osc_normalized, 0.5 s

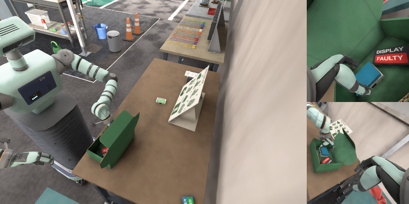R 472 -266 1040, 20 22 -95, 81 50 29, 31, tips 12 18 105, 18 61 105, 3 61 105. L 561 58 851, 0 0 -100, -100 0 0, 66, tips 12 0 105, 18 -78 106, 3 -78 105. Base. Camera 965 -314 1695, -29 63 -72, 89 46 4

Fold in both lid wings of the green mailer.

[0.463, 0.179, -0.035, 0.584, 0.327, -0.338, 0.25, 0.000, 0.000, 0.000, 0.000, 0.000, 0.000, 0.000, 0.000, 0.000, -0.086, 0.244, 0.588, -0.243, -0.010, 0.034, -0.63, 0.000, 0.000, 0.000, 0.000, 0.000, 0.000, 0.000, 0.000, 0.000, 0.000, 0.000, 0.000]
